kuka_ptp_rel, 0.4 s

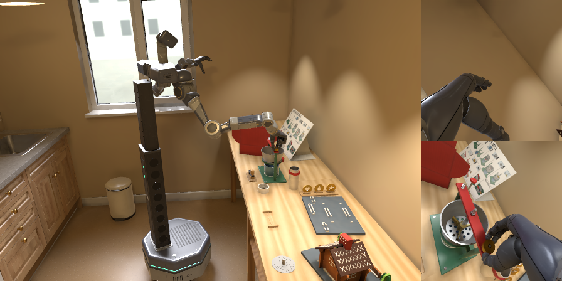R joints 67 53 -43 55 62 -73 -52, 521 -528 227, 1 0 -100, 96 29 1, 25, tips 15 24 124, 24 65 126, 7 65 126, -10 40 66, -21 39 60. L joints 83 68 -54 118 32 -59 37, 520 418 600, 73 22 -64, -62 -18 -76, 96, tips 15 12 123, 21 -106 124, 4 -106 125, -13 -107 122, -28 -104 102. Torso joints 811. Base. Camera -513 -1873 942, 38 85 -37, 90 -43 -4

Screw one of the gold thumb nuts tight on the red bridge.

R: PTP_REL {A1 2.19, A2 -8.14, A3 -3.27, A4 16.17, A5 -25.30, A6 6.49, A7 43.58}
R: GRIP(7.2)
R: SET_thumb({thumb_x 0.6, thumb_y 14.6, thumb_z -3.2})
R: SET_index({index_x -0.8, index_y -6.4, index_z -1.7})
R: SET_middle({middle_x -0.1, middle_y -2.6, middle_z -2.1})
R: SET_ring({ring_x 0.0, ring_y 0.0, ring_z -2.5})
R: SET_little({little_x 1.6, little_y 0.3, little_z -3.5})
L: PTP_REL {A1 -0.02, A2 -0.02, A3 -0.02, A4 0.02, A5 -0.05, A6 -0.01, A7 0.02}
